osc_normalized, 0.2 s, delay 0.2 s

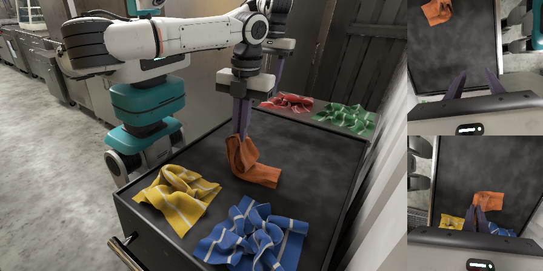R 495 -77 1067, 1 -1 -100, 99 11 1, 6. L 435 185 1107, 0 -9 -100, -100 0 0, 57. Base. Camera 732 -537 1382, -52 67 -53, 79 62 0

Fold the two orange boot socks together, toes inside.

[-0.001, 0.002, 0.001, 0.000, 0.000, 0.000, 0.92, 0.000, 0.000, 0.000, 0.000, 0.000, 0.000, 0.11, 0.000, 0.000, 0.000]
